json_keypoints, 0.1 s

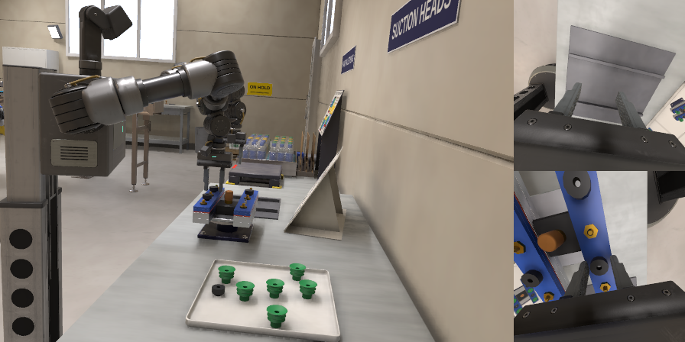R 435 37 129, 0 0 -100, -97 23 0, 38. L 528 390 166, 0 0 -100, 97 -25 0, 61. Base. Camera 328 -1397 450, 17 97 -18, 98 -16 7
{"right": {"points": [435.1, 37.2, 249.2, 463.1, 30.7, 129.2, 406.9, 44.2, 129.3]}, "left": {"points": [529.0, 390.4, 286.2, 567.6, 380.5, 166.0, 489.2, 400.4, 166.4]}, "base": [0.0, 0.0, 0.000]}

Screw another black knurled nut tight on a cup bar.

{"right": {"points": [435.3, 37.5, 249.5, 462.7, 46.0, 129.4, 407.4, 29.2, 129.5]}, "left": {"points": [528.7, 390.5, 286.4, 567.6, 380.6, 166.3, 489.1, 400.4, 166.5]}}
